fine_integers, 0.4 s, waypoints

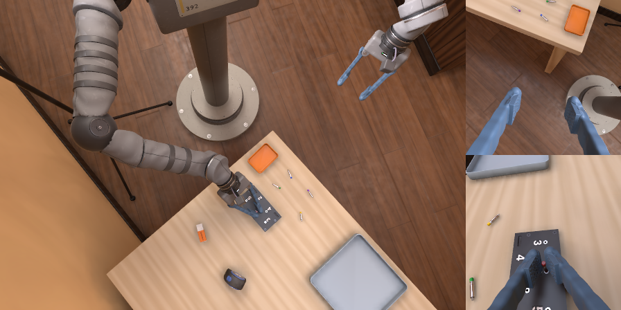R 701 -47 44, 70 36 -61, 46 -89 0, 5. L 441 328 246, 24 -34 -91, -82 -57 0, 60. Camera 637 -112 1053, -14 5 -99, 32 95 0
70114,-4653,4407,-25764,-6204,-12574,456,44101,32793,24632,25630,-13309,5612,5998

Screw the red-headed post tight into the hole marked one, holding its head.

70237,-4511,4424,-28914,2532,-14035,0,44158,32797,24629,25625,-13311,5616,5998
